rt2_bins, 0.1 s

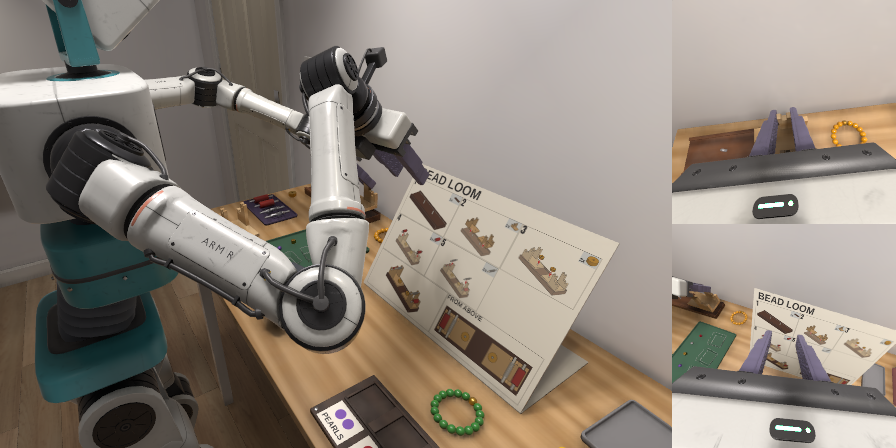R 515 -263 314, 69 14 -71, 19 -98 0, 46. L 717 138 112, 69 0 -72, 1 -100 1, 23. Camera 44 -791 586, 46 75 -47, 85 -53 -2

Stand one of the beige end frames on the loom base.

0 128 128 128 128 128 128 164 128 128 127 128 128 128 233
